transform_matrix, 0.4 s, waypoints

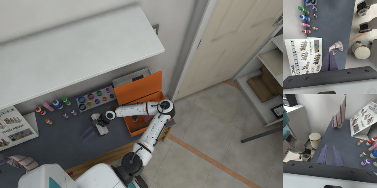R 370 -112 157, 12 81 -58, 99 -16 -1, 20. L 480 221 315, 25 -4 -97, -96 11 -26, 2. Base. Camera -13 -242 1281, 31 -26 -91, -65 -76 -1
right matrix: 0.096 0.988 0.123 0.370 0.570 -0.156 0.806 -0.112 0.816 -0.007 -0.578 0.157; gripper: 0.020
left matrix: -0.114 -0.960 0.255 0.480 -0.993 0.107 -0.042 0.221 0.013 -0.258 -0.966 0.315; gripper: 0.002
base: 0.000 0.000 0.000

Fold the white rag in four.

left matrix: -0.192 -0.973 0.129 0.457 -0.981 0.191 -0.022 0.166 -0.003 -0.131 -0.991 0.346; gripper: 0.003
